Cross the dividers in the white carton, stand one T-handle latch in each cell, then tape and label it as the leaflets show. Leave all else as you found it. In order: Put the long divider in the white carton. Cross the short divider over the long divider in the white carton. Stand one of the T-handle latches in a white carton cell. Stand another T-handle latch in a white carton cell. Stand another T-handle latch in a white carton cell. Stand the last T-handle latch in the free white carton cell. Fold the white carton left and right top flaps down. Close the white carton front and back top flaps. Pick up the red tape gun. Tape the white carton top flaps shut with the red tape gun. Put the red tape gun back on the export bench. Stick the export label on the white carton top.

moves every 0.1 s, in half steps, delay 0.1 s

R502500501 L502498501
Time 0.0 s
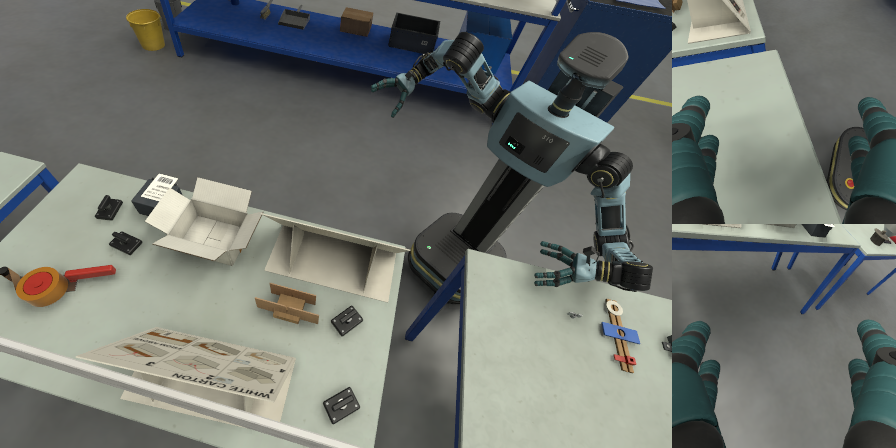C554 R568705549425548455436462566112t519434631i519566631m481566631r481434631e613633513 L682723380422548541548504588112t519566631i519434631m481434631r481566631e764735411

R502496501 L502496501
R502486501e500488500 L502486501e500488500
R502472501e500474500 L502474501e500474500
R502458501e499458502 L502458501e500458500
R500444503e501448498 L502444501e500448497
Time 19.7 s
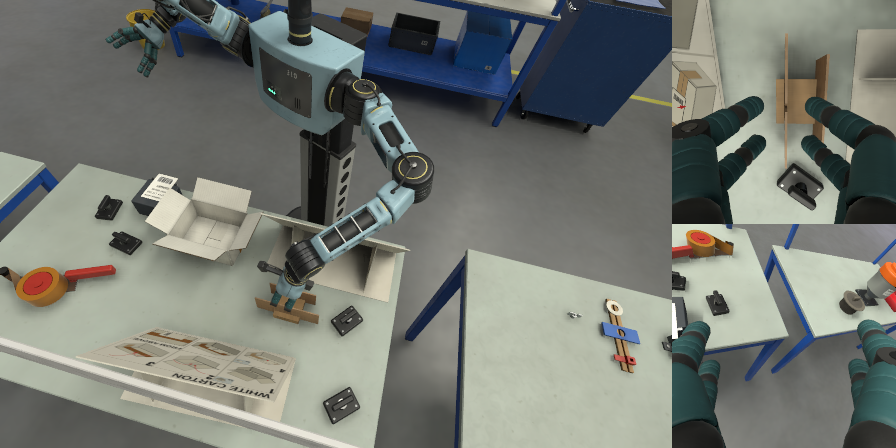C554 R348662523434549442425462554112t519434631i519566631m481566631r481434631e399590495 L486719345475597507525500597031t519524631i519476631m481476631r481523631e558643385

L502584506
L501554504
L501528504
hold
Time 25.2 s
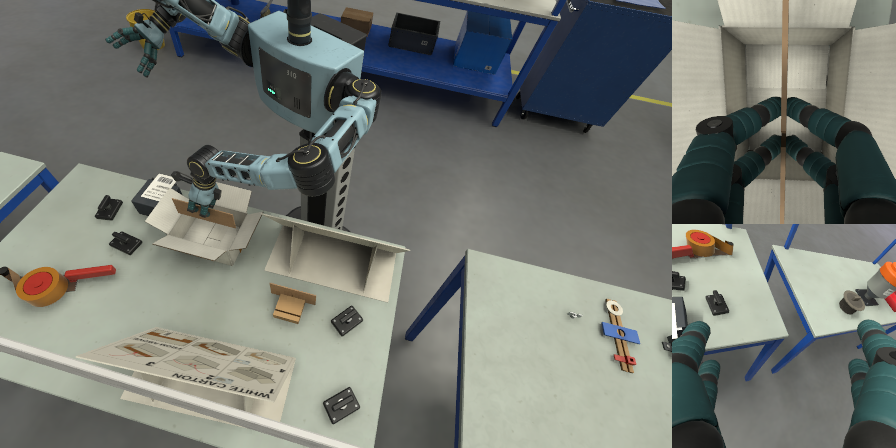C554 R348662523434549442425462554112t519434631i519566631m481566631r481434631e399590495 L418716412474596503524503597000t519507630i519494631m481494631r481507631e502640387

hold
L502510499t500479487
L503522497500502500500
L503538497
L503548497
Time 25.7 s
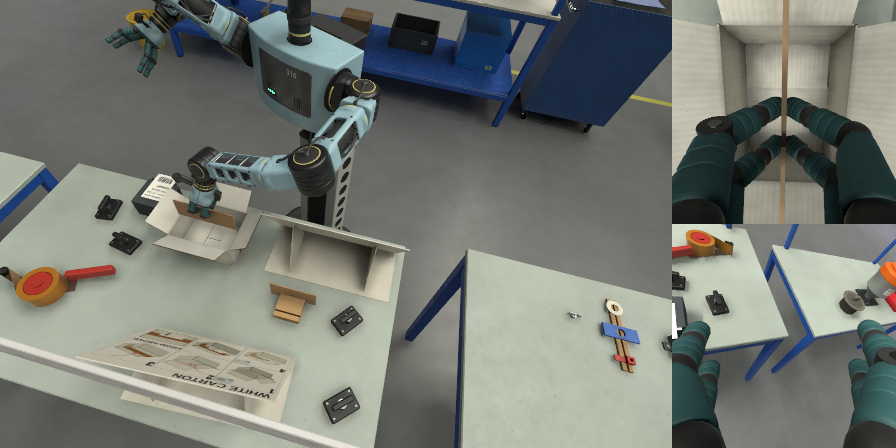C554 R347662523434549442425462554112t519434631i519566631m481566631r481434631e399590495 L418719412474596504524503597000t519507630i519494631m481494631r481507631e502642388

L503562500
L503570500
L503576500
L503578500
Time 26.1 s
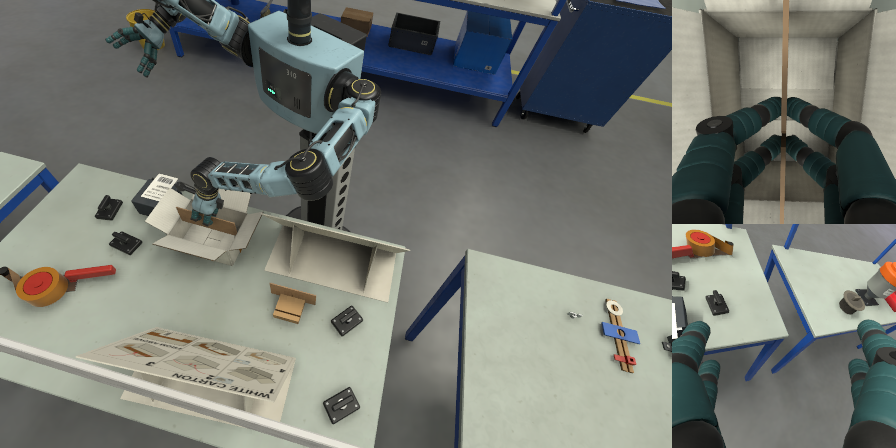C554 R347662523434549442425462554112t519434631i519566631m481566631r481434631e399590495 L418729412474597504524503597000t519507630i519494631m481494631r481507631e500647389

L504574502
L504566502
L503550500
L503534500
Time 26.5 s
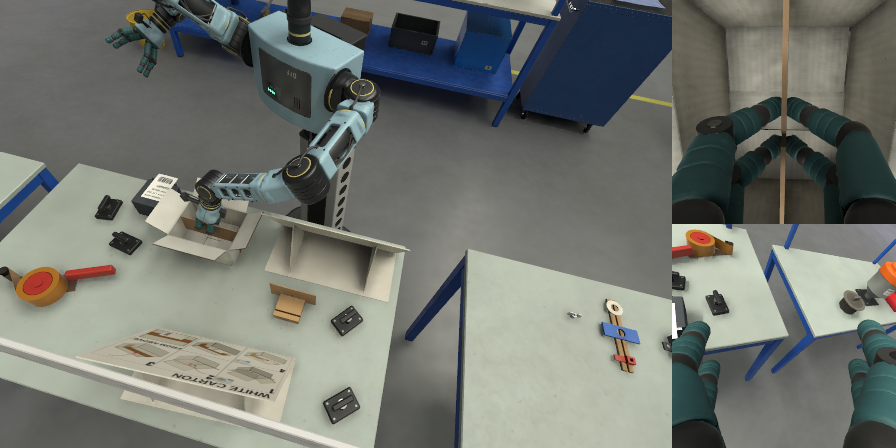C554 R347662523434549442425462554112t519434631i519566631m481566631r481434631e399590495 L418740412474597504524503597000t519507630i519494631m481494631r481507631e499653391

L503518500
L503508500
hold
hold
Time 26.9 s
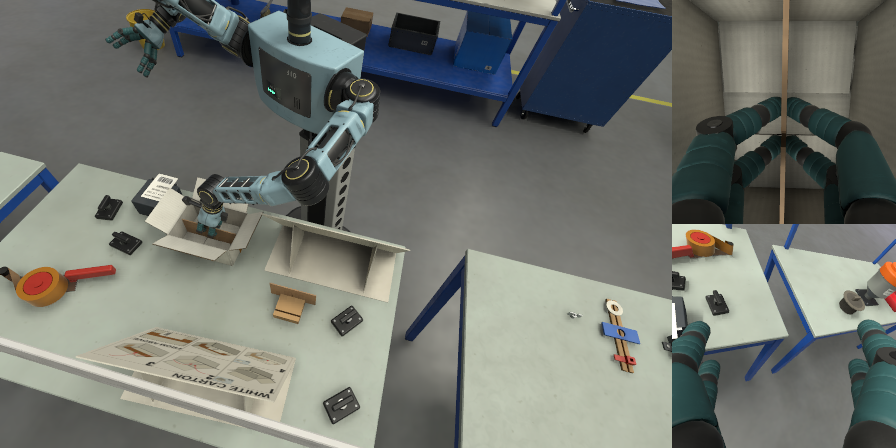C554 R347662523434549442425462554112t519434631i519566631m481566631r481434631e399590495 L418743412474597503524503597000t519507630i519494631m481494631r481507631e498655392

hold
Lt500489495i500520489m500521488r500481489
Lt500499500i500499500m500501500r500501500
Lt500502500i500498500m500498500r500502500
Lt500504500i500496500m500496500r500503500
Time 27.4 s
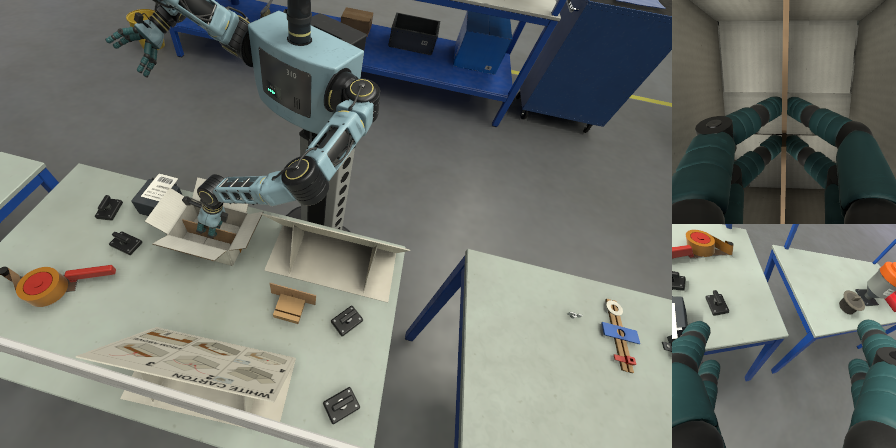C554 R347662523434549442425462554112t519434631i519566631m481566631r481434631e399590495 L418743412474597503524503597001t519508631i519492631m481492632r481509631e498655392

Lt500503499
hold
Li500498500m500497500r500502500
Lt500500501i500498500
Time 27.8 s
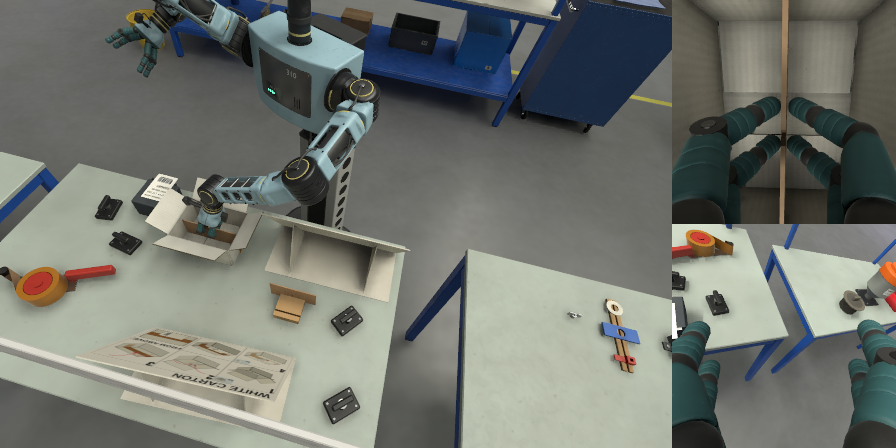C554 R347662523434549442425462554112t519434631i519566631m481566631r481434631e399590495 L418743412474597504524503597006t519511630i519489631m481489631r481511631e498655392

Lt500501501
Lr500501500
hold
hold
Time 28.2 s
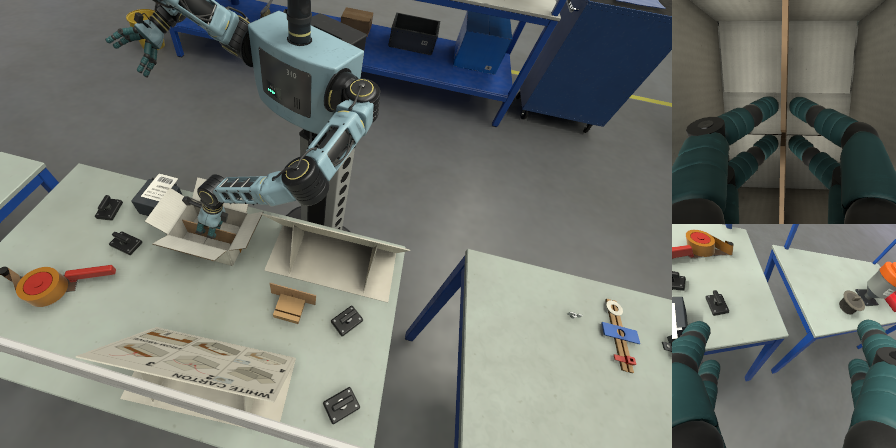C554 R347662523434549442425462554112t519434631i519566631m481566631r481434631e399590495 L418743412474597504524503597008t519512631i519488631m481487631r481512631e498655392

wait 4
L503498497503500500500t500496500i500505500m500506500r500495500
L500498494506502498500
Lt500496500i500505500r500495500
L502498496504502499500t500496500i500505500m500505500r500495500
Lt500496498i500508496m500509496r500492496
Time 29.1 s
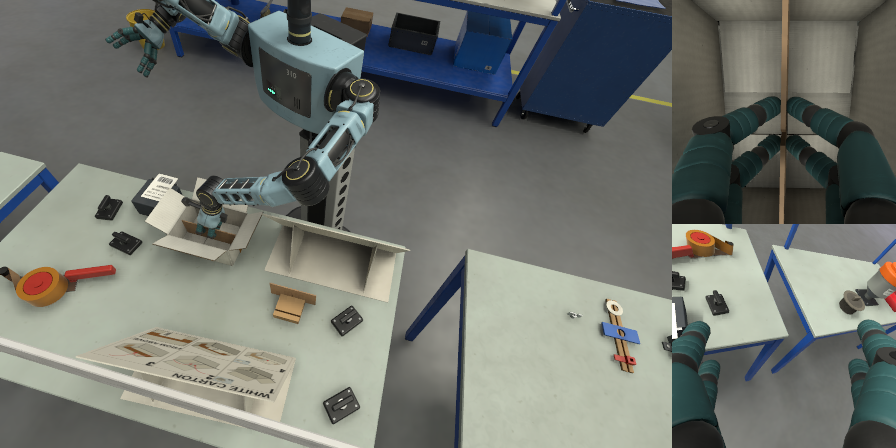C554 R348662523434549442425462554112t519434631i519566631m481566631r481434631e399590495 L418743411475597506525500597001t519509631i519491632m481491632r481509632e498655392

Lt500487493i500522488m500523487r500478488
L503496500t500479486i500533476m500534475r500467476
L503490500t500477485i500534474m500535473r500465473
L503482500t500478486
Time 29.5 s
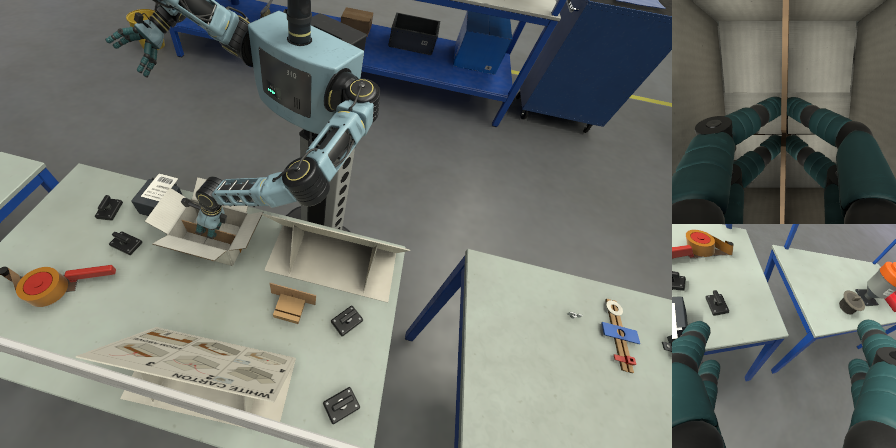C554 R347662523434549442425462554112t519434631i519566631m481566631r481434631e399590495 L418743411475597507525500597000t519507630i519494631m481494631r481507631e499655391

L503476500r500466475e499482496
L503474500
L503476500
L503484500
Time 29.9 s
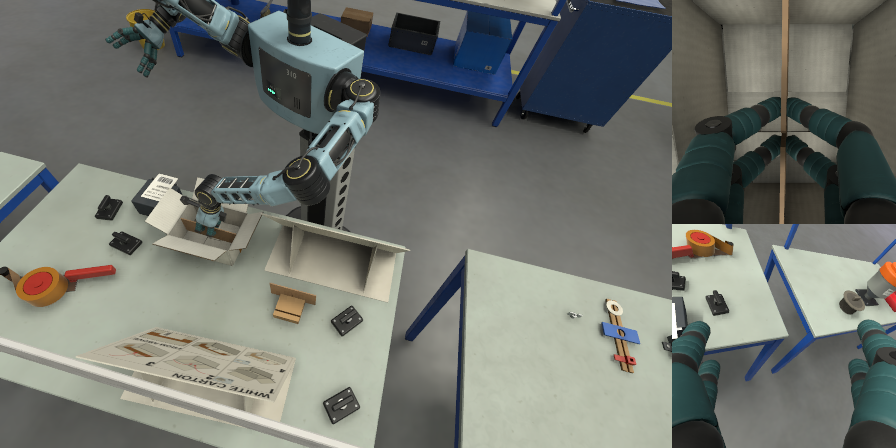C554 R347662523434549442425462554112t519434631i519566631m481566631r481434631e399590495 L418739411475597507525500597000t519507629i519494630m481494631r481507631e499652391

L503490500
hold
hold
hold
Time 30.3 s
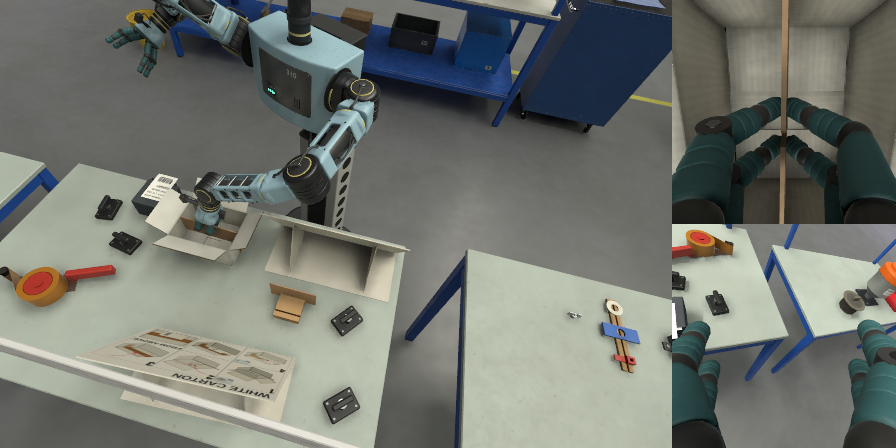C554 R347662523434549442425462554112t519434631i519566631m481566631r481434631e399590495 L418738411475597507525500597000t519507629i519494630m481494631r481507631e499652390

L504504505496498501500
L504512507491498502500
L505520509491498502500
L504524505
L503522503
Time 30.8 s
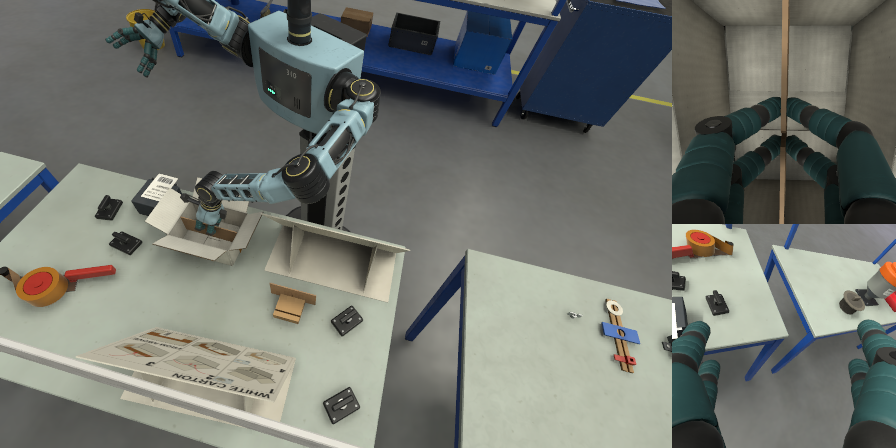C554 R347662523434549442425462554112t519434631i519566631m481566631r481434631e399590495 L418740412474597503524503597000t519507629i519494630m481494631r481507631e498652391

L503518500
hold
L503506500
hold
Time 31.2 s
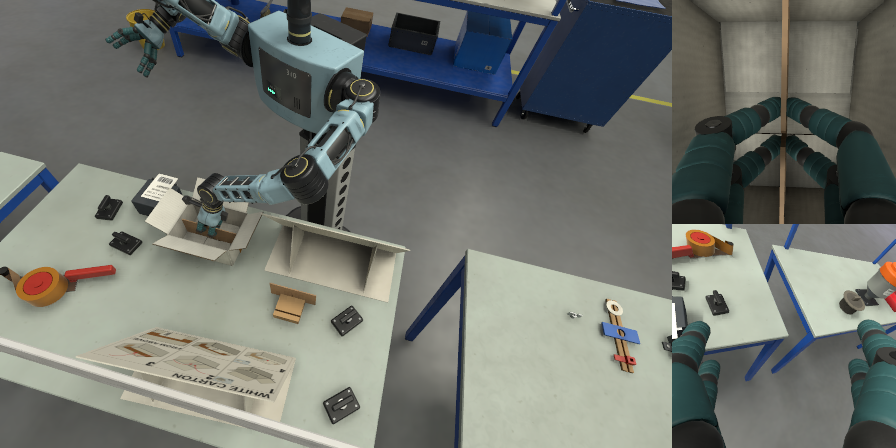C554 R347662523434549442425462554112t519434631i519566631m481566631r481434631e399590495 L418743412474597502524504597000t519507629i519494630m481494631r481507631e498654392

Lt500479487r500466474
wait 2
Lt500489494i500519489m500519489r500481489
Lt500499500i500499500m500499500r500500501
Lt500502500i500498500m500498500r500502500
Lt500503500i500497500m500497500r500503500
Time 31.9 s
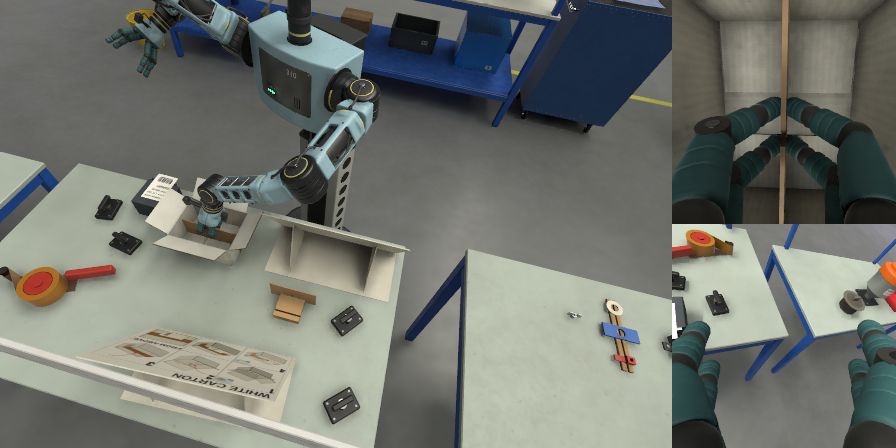C554 R347662523434549442425462554112t519434631i519566631m481566631r481434631e399590495 L418743412474597502524504597002t519509630i519491631m481491631r481509631e498654392

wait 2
Lt500499500i500499500m500498500r500502500
Lt500501501i500498500m500498500
Lm500498500r500502500
Lt500502501i500498500
Lm500499500
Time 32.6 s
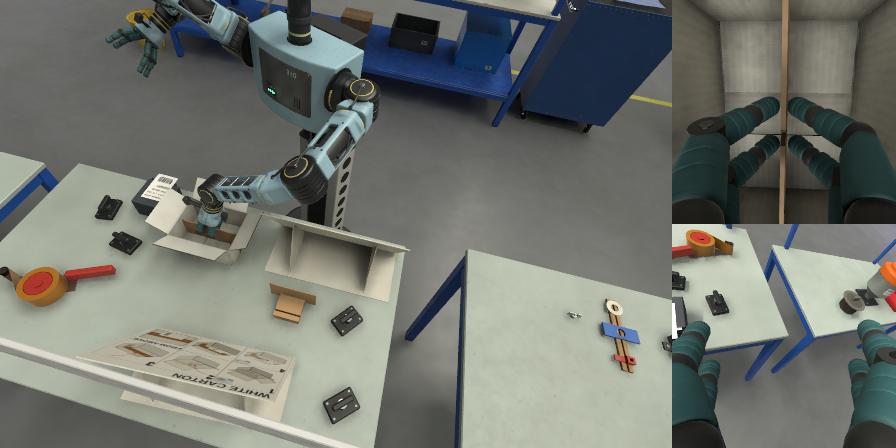C554 R347662523434549442425462554112t519434631i519566631m481566631r481434631e399590495 L418743412474597502524504597006t519511631i519488631m481488631r481512631e498654392

Lt500502500
Lt500501500
hold
hold
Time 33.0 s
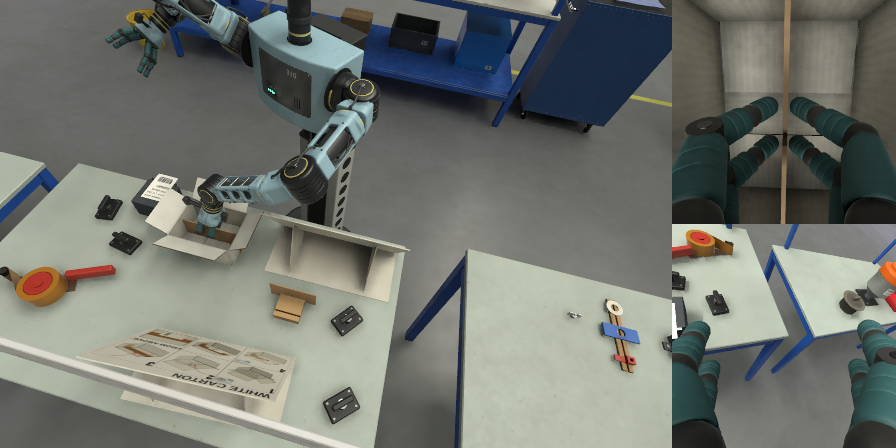C554 R347662523434549442425462554112t519434631i519566631m481566631r481434631e399590495 L418743412474597502524504597009t519512631i519488631m481488631r481512631e498654392

hold
hold
hold
hold
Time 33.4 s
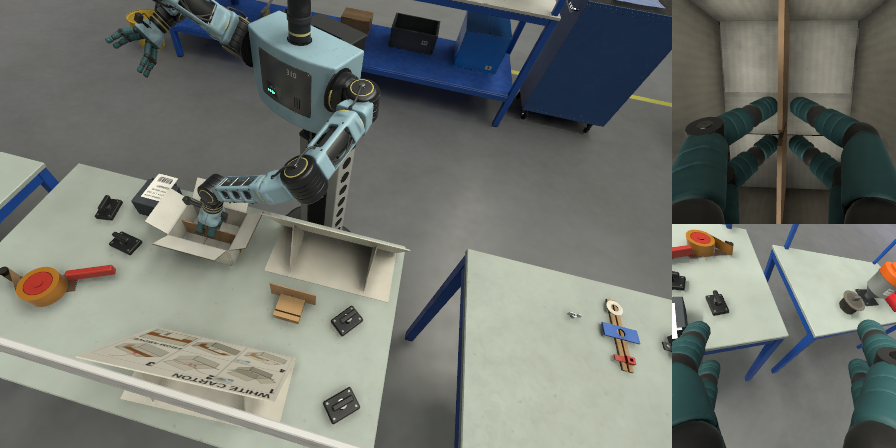C554 R347662523434549442425462554112t519434631i519566631m481566631r481434631e399590495 L418743412474597502524504597009t519512631i519488631m481488631r481512631e498654392

L504498502
hold
hold
hold
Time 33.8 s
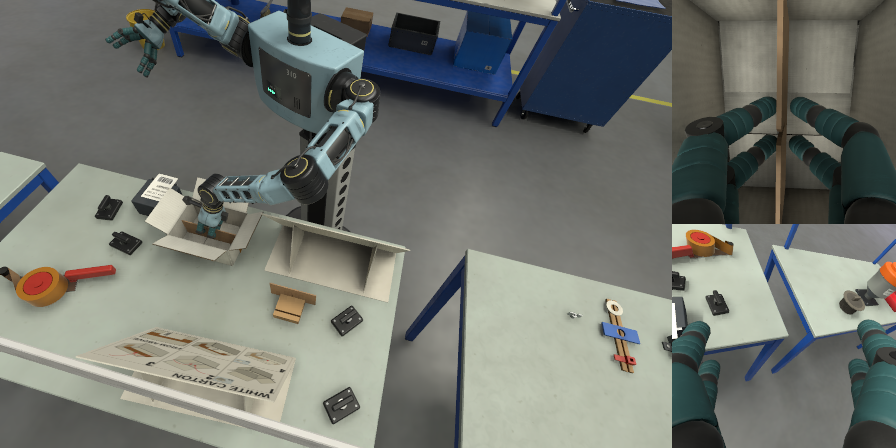C554 R347662523434549442425462554112t519434631i519566631m481566631r481434631e399590495 L418743412474597502524504597009t519512631i519488631m481488631r481512631e498654392

hold
hold
hold
hold
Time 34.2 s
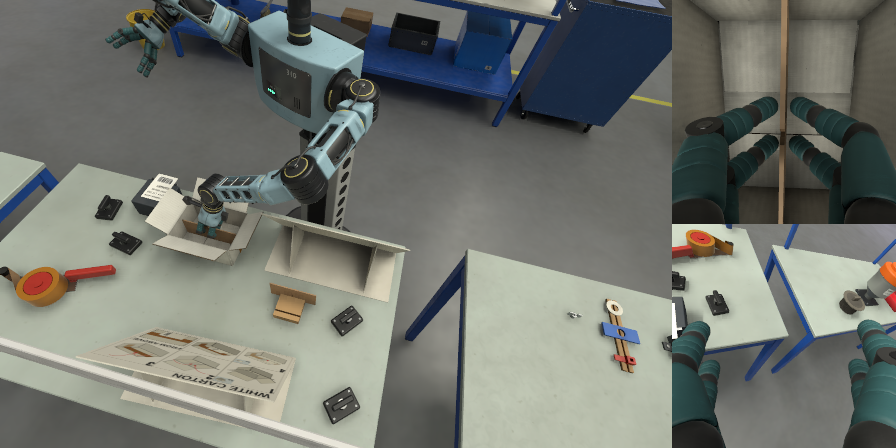C554 R347662523434549442425462554112t519434631i519566631m481566631r481434631e399590495 L418743412474597502524504597009t519512631i519488631m481488631r481512631e498654392

hold
hold
hold
hold
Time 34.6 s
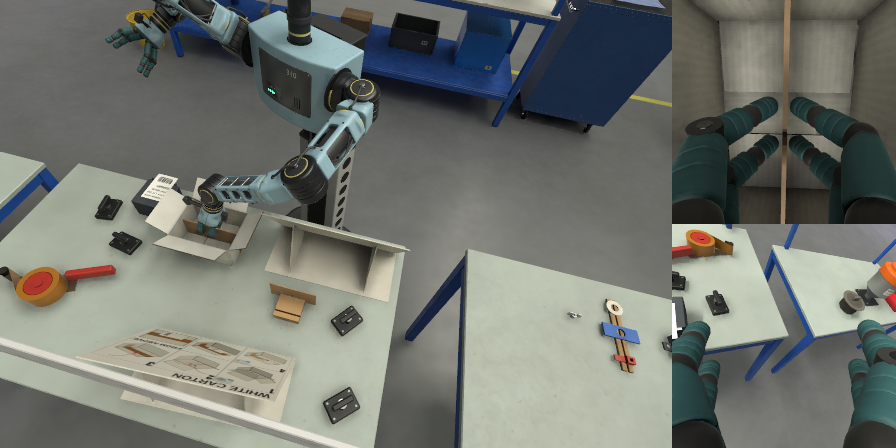C554 R347662523434549442425462554112t519434631i519566631m481566631r481434631e399590495 L418743412474597502524504597009t519512631i519488631m481488631r481512631e498654392

hold
L503500503
hold
hold
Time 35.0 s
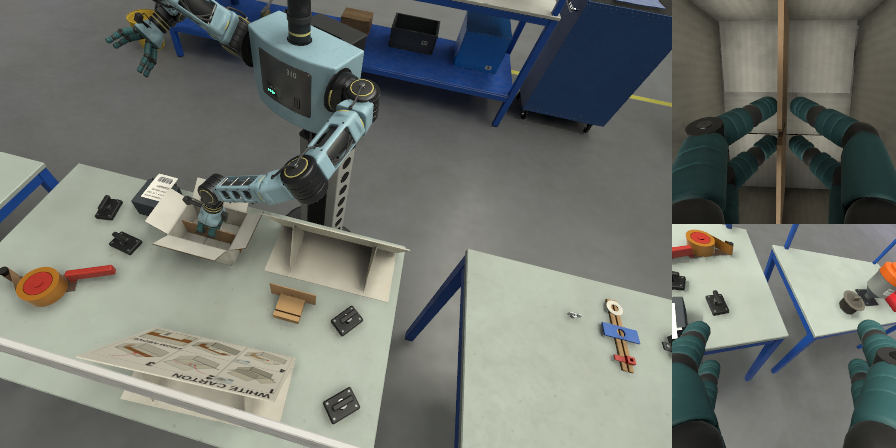C554 R347662523434549442425462554112t519434631i519566631m481566631r481434631e399590495 L418743412474597502524504597009t519512631i519488631m481488631r481512631e498654392

L503498503
hold
hold
hold
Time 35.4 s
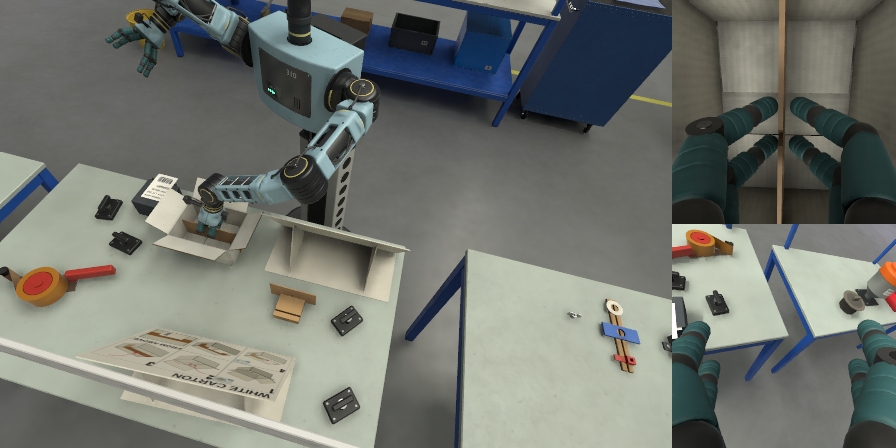C554 R347662523434549442425462554112t519434631i519566631m481566631r481434631e399590495 L418743412474597502524504597009t519512631i519488631m481488631r481512631e498654392

hold
L503498500t500506500i500494500m500493500r500507500
L503494500t500512500i500488500m500488500r500512500
L503474500
L504446499
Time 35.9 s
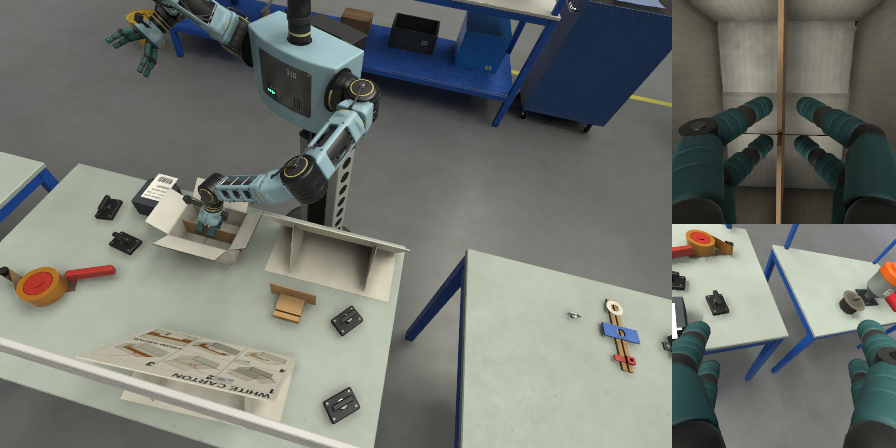C554 R347662523434549442425462554112t519434631i519566631m481566631r481434631e399590495 L418741412474597502524504597029t519523631i519478631m481478631r481522631e498653392

L504408499i500497500
L508378494
L521364472
L537366448
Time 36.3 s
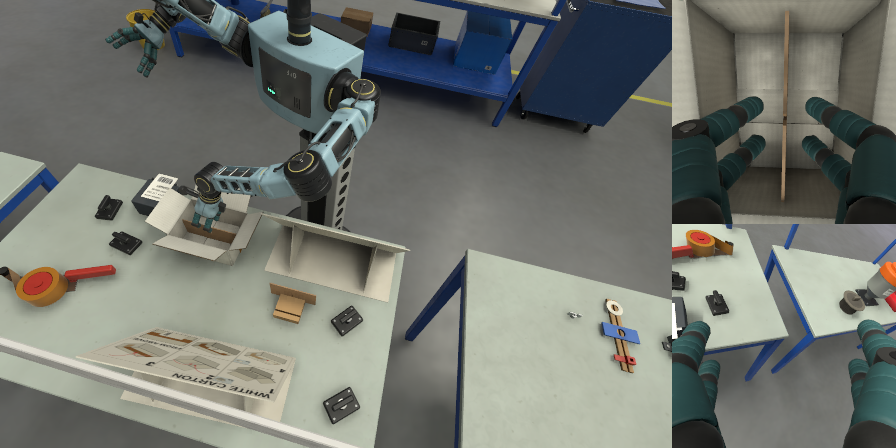C554 R347662523434549442425462554112t519434631i519566631m481566631r481434631e399590496 L419726411474596502524504597032t519524631i519476631m481476631r481524631e502645388

L556394414
L574426389502500496500
L588460371
L597480364e600488479
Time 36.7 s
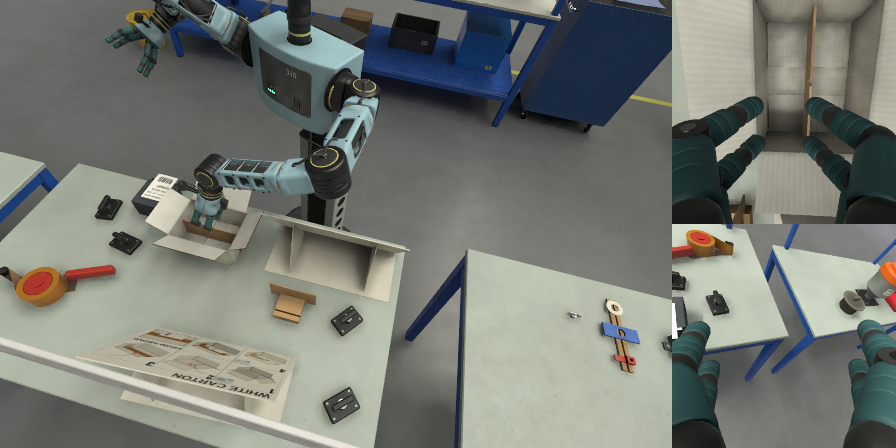C554 R348662523434549442425462554112t519434631i519566631m481566631r481434631e399590496 L428712396474597503524504597032t519524631i519476631m481476631r481524631e515638382

L609494369502500496500
L622498377
L633498391502500496500
L643500406
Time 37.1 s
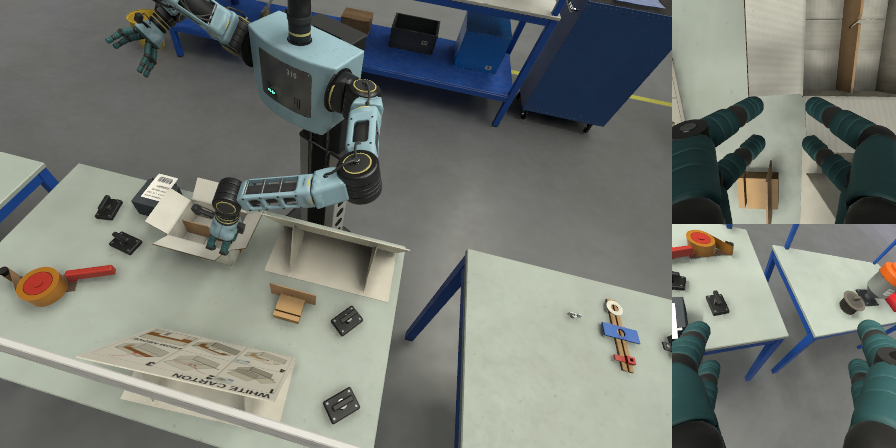C554 R348662523434549442425462554112t519434631i519566631m481566631r481434631e399590496 L446711376475597504524503597032t519524631i519476631m481476631r481524631e533637380

L652500422502500496500
L659506437
L661520449502500496500
L656540458
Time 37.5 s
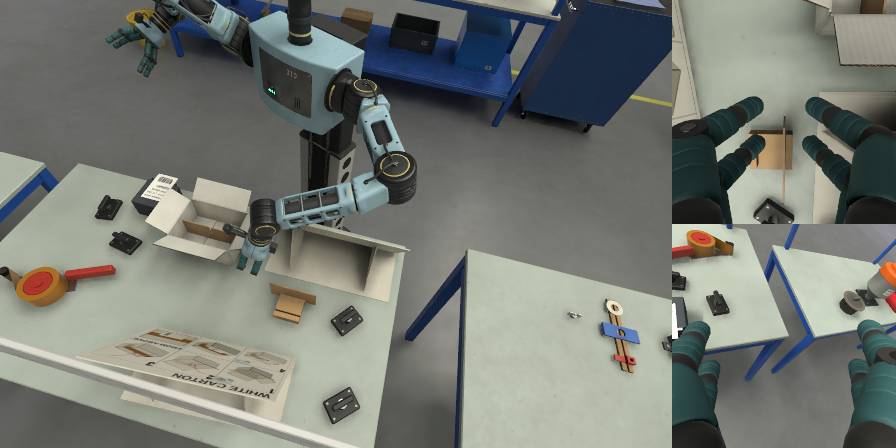C554 R348662523434549442425462554112t519434631i519566631m481566631r481434631e399590496 L470712365476597504525502597032t519524631i519476631m481476631r481524631e553638384

L634570466502500496500
L604596475e542520519
L570602483
L540590492
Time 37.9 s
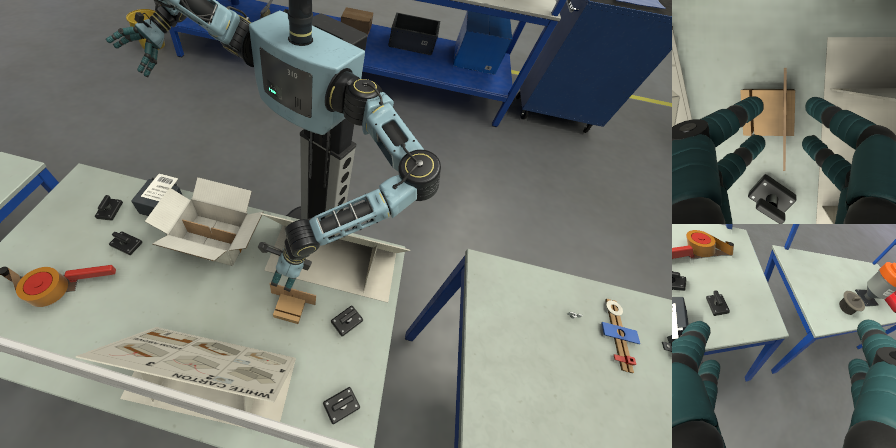C554 R348662523434549442425462554112t519434631i519566631m481566631r481434631e399590495 L488725360477597505525500597032t519524631i519476631m481476631r481524631e563642388

L519560497
L508532501
L503512503500500500500
hold
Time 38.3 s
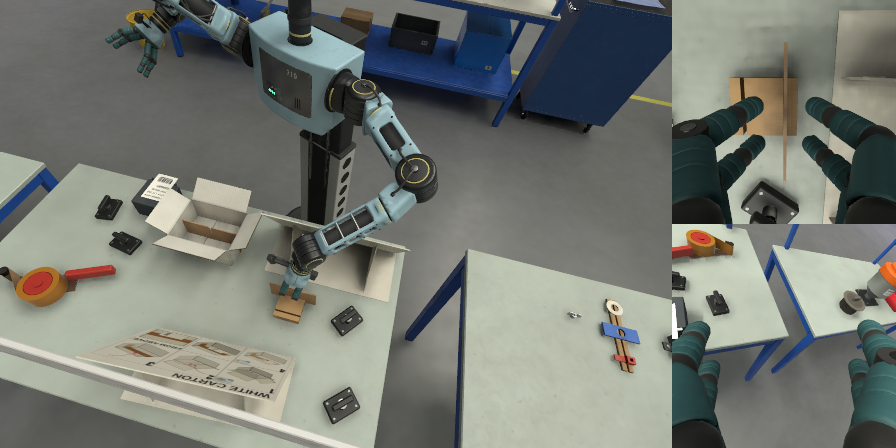C554 R348662523434549442425462554112t519434631i519566631m481566631r481434631e399590495 L490733359478597505525500597032t519524631i519476631m481476631r481524631e562643387

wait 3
L501498502
hold
L500498503
hold
hold
L500498503
hold
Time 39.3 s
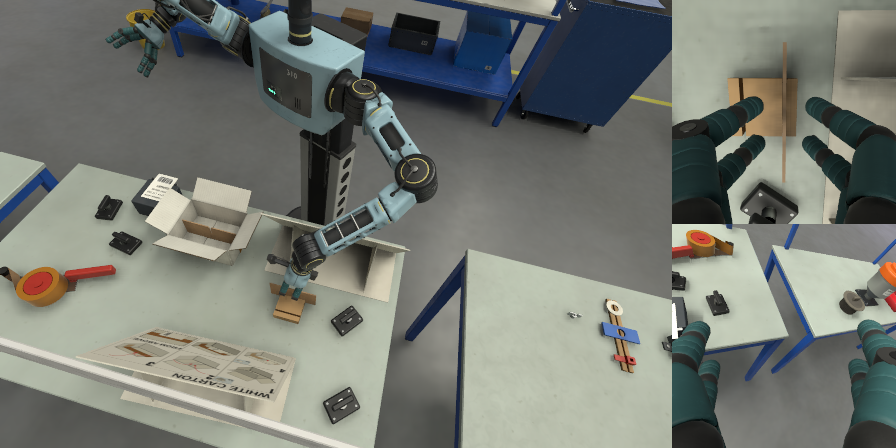C554 R348662523434549442425462554112t519434631i519566631m481566631r481434631e399590495 L490733360478597506525500597032t519524631i519476631m481476631r481524631e562643387

hold
L501520502t500496500i500505500m500505500r500495500
L501542502
L501556502t500496500m500505500
L501558502t500496500i500505500m500505500r500495500
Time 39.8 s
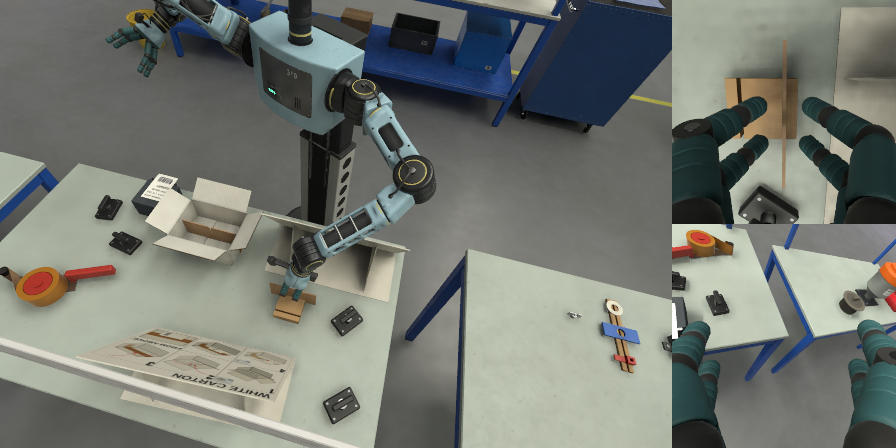C554 R348662523434549442425462554112t519434631i519566631m481566631r481434631e399590495 L490737360478597506525500597024t519521631i519480631m481480631r481520631e560645387

L501544502t500496500i500504500m500505500r500495500
L501530502t500496500i500504500m500505500
Lt500496500i500504500m500505500r500495500
L501506502t500496500i500504500m500505500r500495500
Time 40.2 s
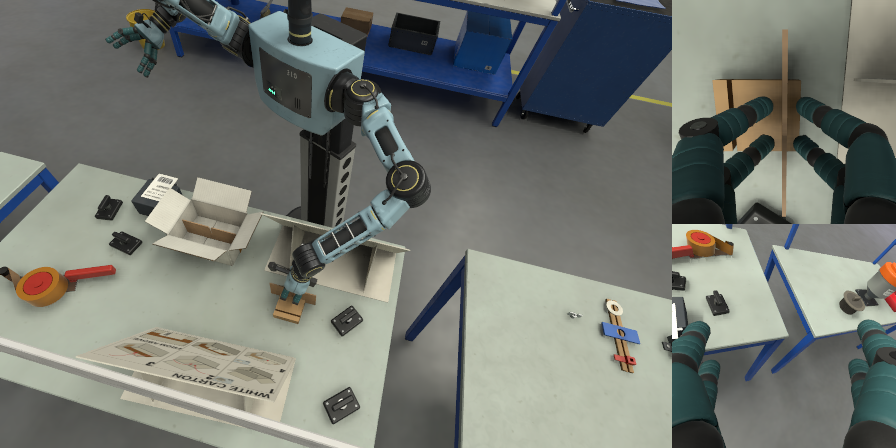C554 R348662523434549442425462554112t519434631i519566631m481566631r481434631e399590495 L490743359478597506525500597015t519516631i519485631m481485631r481515631e558647386

Lt500496500i500504500m500505500
Lt500496500i500504500m500505500r500495500
Lt500496500i500504500m500505500r500495500
Lt500496500i500504500m500505500
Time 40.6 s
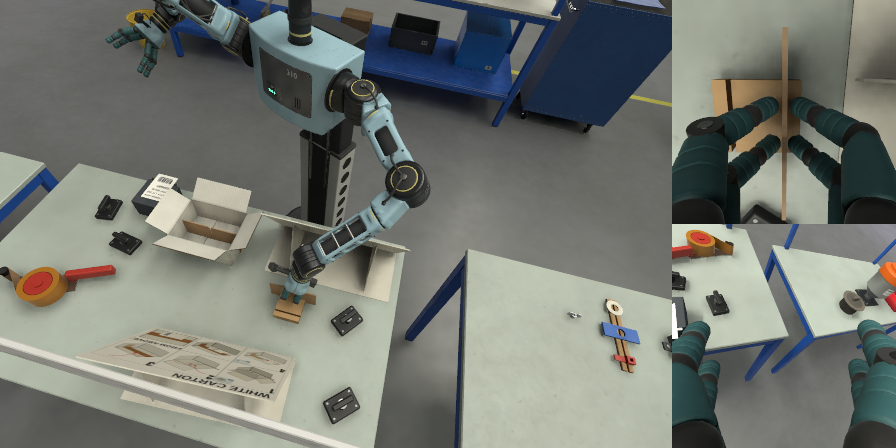C554 R348662523434549442425462554112t519434631i519566631m481566631r481434631e399590495 L490744359478597506525500597006t519511631i519489631m481491631r481510631e558647386

Lt500496500i500504500m500505500r500495500
L500494503t500496500i500504500m500501499r500501500
L500474503t500501500i500501500m500502499r500499499
L500448503500498500500t500492496i500514493m500517492r500484492
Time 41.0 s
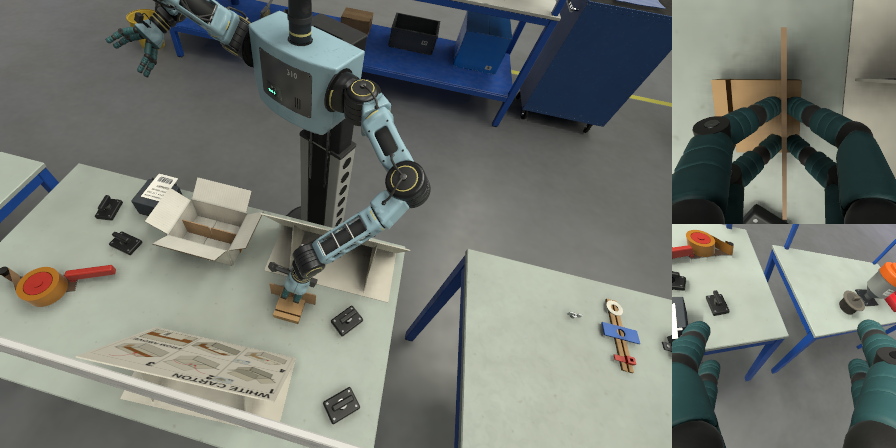C554 R348662523434549442425462554112t519434631i519566631m481566631r481434631e399590495 L490743360478597506525500597001t519509631i519491632m481492632r481510632e558647386

L498410501500494500500t500482490i500527483m500529482r500471482
L494380502500486500500t500476484i500534474m500537472r500463473
L484358503500474500500t500477486i500533476m500535473e530460511
L473346505500464500500r500465474e522458508
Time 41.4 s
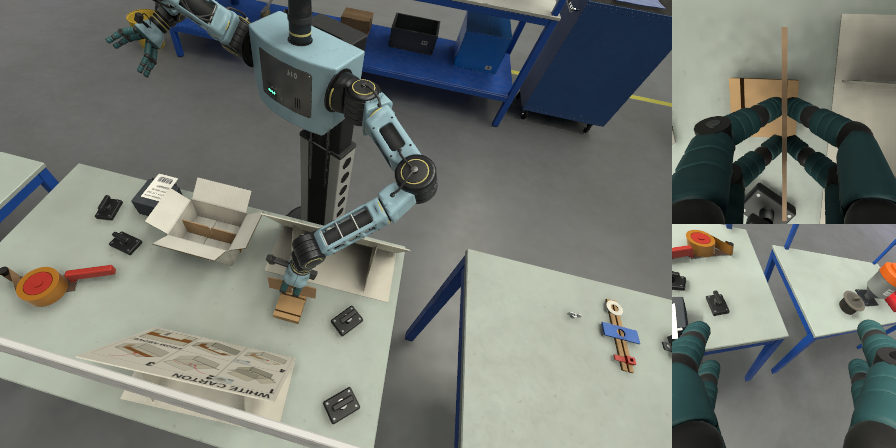C554 R348662523434548442425462554112t519434631i519566631m481566631r481434631e399590495 L489727359477597504519500598000t519507629i519494630m481494631r481507630e564642388

L451346507499454498500m500535473e496458498
L431354508499448498500
L401376510499442498500
L377402512500438500500
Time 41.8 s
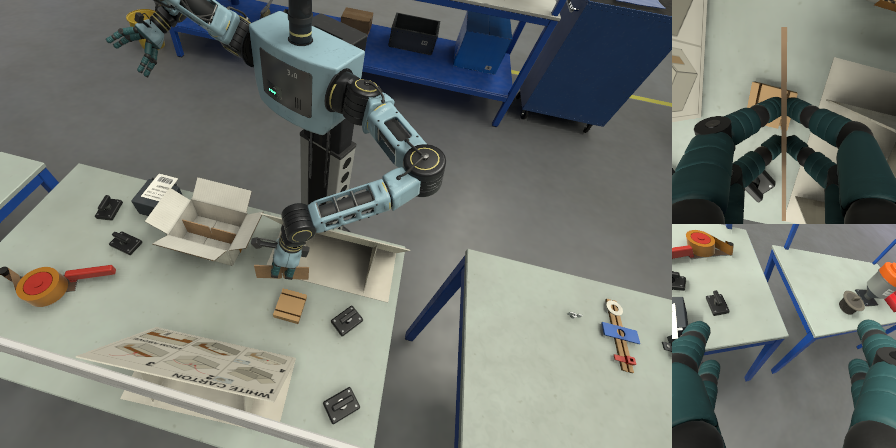C554 R348662523434548442425462554112t519434631i519566631m481566631r481434631e399590495 L479704360478597497493501600000t519507629i519494630m481494631r481507630e562636387

L355436517500434500500
L343464525500432500500
L340484540497430500500e342472476
L351494562497428500500
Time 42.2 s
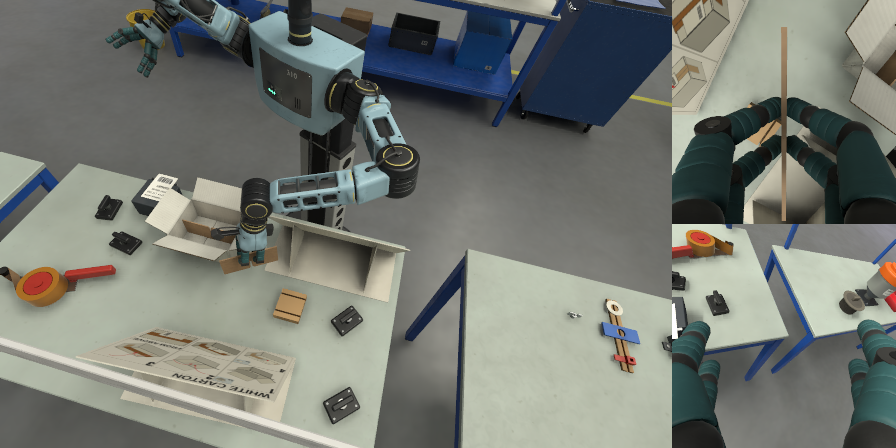C554 R348662523434549443425462554112t519434631i519566631m481566631r481434631e399590495 L456697363482598490458501591000t519507629i519494630m481494631r481507630e541632381

L385496596496428501500
L422502628497428503500
L449516647497430503500
L457532651497434503500
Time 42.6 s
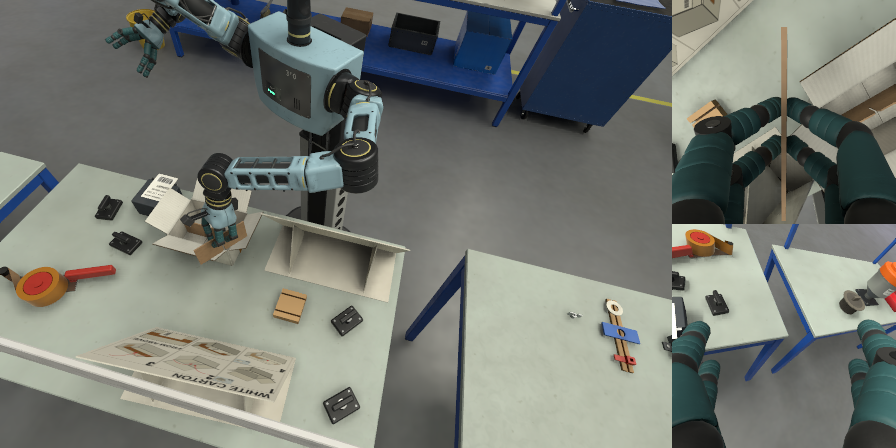C554 R347662523434549442425462554112t519434631i519566631m481566631r481434631e399591495 L441697379487598482427503568000t519507629i519494630m481494631r481507630e523628382

L444552641498438501500
L428566629500442500500
L415574613500448500500
L410576599500454500500
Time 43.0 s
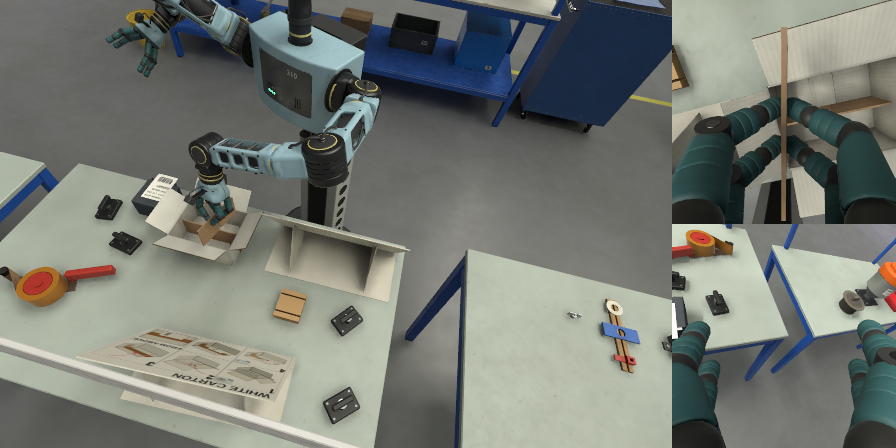C554 R348662523434549443425462554112t519434631i519566631m481566631r481434631e399591495 L431706400495597478409504541000t519507629i519494630m481494631r481507630e503632387

L419566581500464503500
L436554561500474503500
L461534538
hold
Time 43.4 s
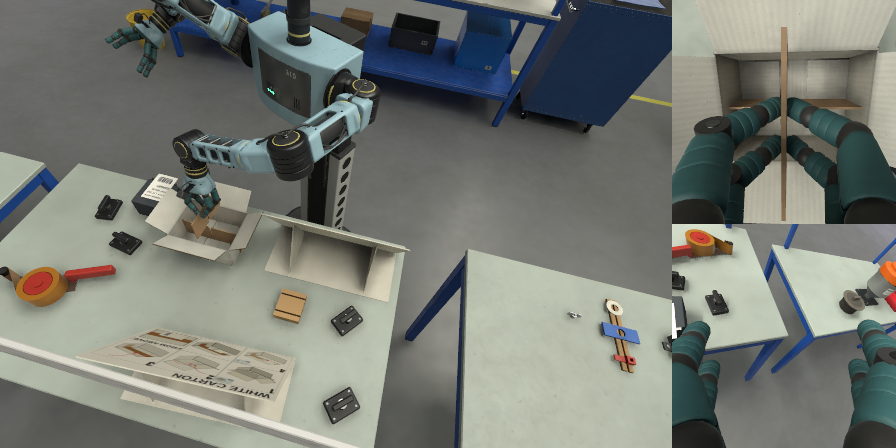C554 R347662523434549442425462554112t519434631i519566631m481566631r481434631e399590495 L419716412499597477403504525000t519507629i519494630m481494631r481507630e488639396

hold
L500500500
hold
hold
L503516497
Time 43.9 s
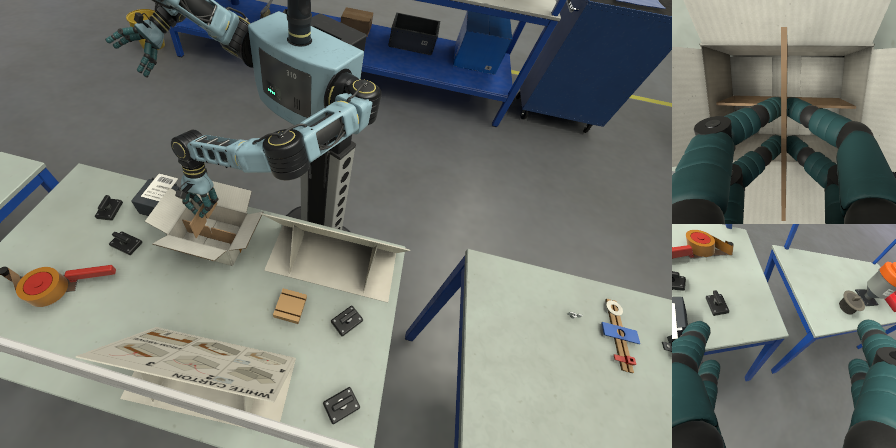C554 R348662523434549442425462554112t519434631i519566631m481566631r481434631e399591495 L418716412498597478403504524000t519507629i519494630m481494631r481507630e487640397

L505534493
L505558493t500479488i500533476
L505570496e489532512
L504572499
